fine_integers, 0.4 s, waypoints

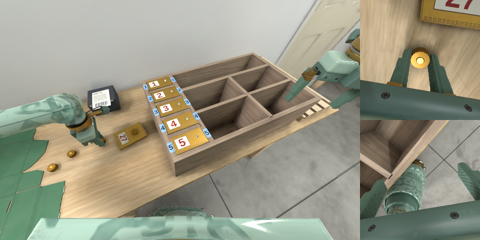R 427 -373 238, 0 1 -100, -21 -98 -1, 110. L 414 333 10, 0 0 -100, -88 -47 0, 27. Base. Head 0 54. Camera 172 0 499, 58 0 -81, 0 -100 0
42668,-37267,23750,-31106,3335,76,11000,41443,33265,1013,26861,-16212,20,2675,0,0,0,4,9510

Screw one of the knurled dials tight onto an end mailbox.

42678,-37273,23741,-31106,3334,75,11000,41598,33061,3566,26867,-16209,17,1675,5,1,0,-1,9511
